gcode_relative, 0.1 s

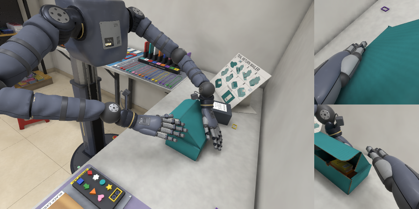R 516 -145 958, 25 51 -82, 88 24 42, 30, tips 55 104 75, 27 143 97, 4 154 102, -18 145 98, -40 123 85. L 641 29 878, -21 -20 -96, -91 39 12, 29, tips 56 -104 74, 27 -143 97, 5 -154 102, -17 -144 97, -40 -123 85. Base. Camera 709 -592 1414, -38 74 -56, 85 52 12

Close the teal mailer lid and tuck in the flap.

T1 G91 G1 X-14.0 Y-5.0 Z4.6 A-3.9 B-0.2 C1.4 S28.6
T2 G91 G1 X-0.5 Y0.0 Z-0.2 A0.0 B0.0 C0.0 S29.0
